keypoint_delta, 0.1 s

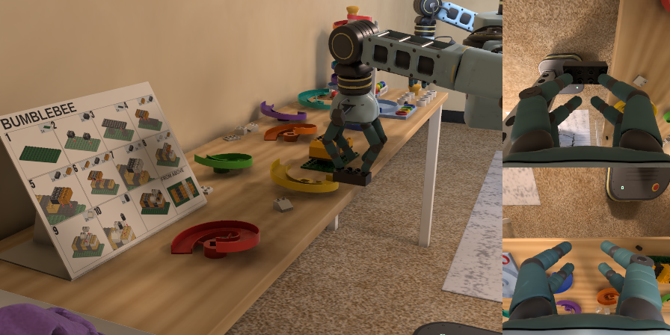R 500 303 1823, -2 100 0, -44 -1 -90, 40, tips 18 -28 131, 19 28 131, -19 27 131, -19 -27 131. L 192 327 1096, 7 99 13, -87 0 49, 35, tips 19 24 131, 19 -27 131, -19 -14 129, -19 15 129. Base. Camera 492, 0 30 95, 100 0 0

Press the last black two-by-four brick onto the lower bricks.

R500500500498500496502500504i500501500m500500500r500500500 L500500500513500493487500508t500494499i500510498m500500500r500500500 B500437500
